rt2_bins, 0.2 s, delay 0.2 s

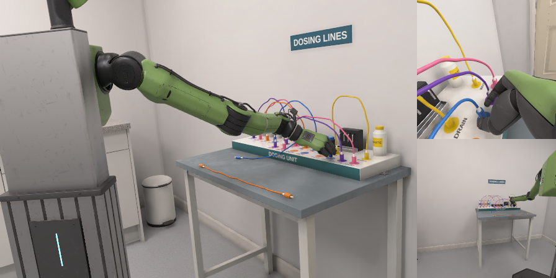R 369 -803 875, 45 -56 -69, -79 -62 -1, 13, tips 15 28 124, 15 68 126, 6 45 72, -10 41 66. Base. Camera -946 -472 1220, 98 9 -19, 7 -99 -9

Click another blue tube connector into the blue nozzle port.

0 128 128 128 128 128 128 228 128 128 128 128 128 128 128 127 128 128 128 128 128 128 128
